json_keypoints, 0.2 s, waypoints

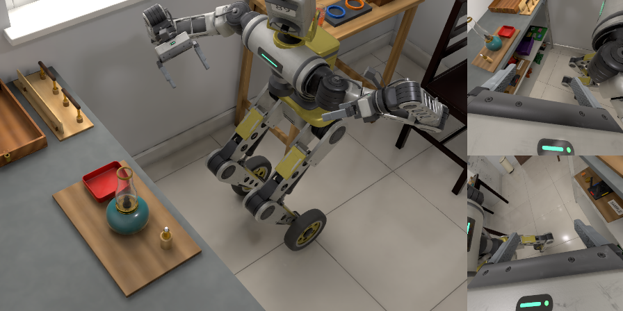R 349 -102 962, -6 82 -57, 95 -12 -27, 110. L 174 338 1067, 42 -67 -61, -90 -24 -36, 110. Base. Camera 1217 1049 2197, -46 -49 -74, -78 62 9
{"right": {"points": [356.6, -200.9, 1030.7, 287.0, -94.8, 980.3, 411.1, -110.0, 944.7]}, "left": {"points": [123.8, 418.1, 1140.3, 115.9, 322.1, 1043.6, 233.1, 353.4, 1090.4]}, "base": [0.0, 0.0, 0.000]}

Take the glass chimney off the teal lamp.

{"right": {"points": [356.6, -200.8, 1030.7, 287.0, -94.8, 980.3, 411.1, -110.0, 944.7]}, "left": {"points": [123.8, 418.1, 1140.2, 115.9, 322.0, 1043.6, 233.1, 353.3, 1090.4]}, "base": [12.1, 0.0, 0.014]}
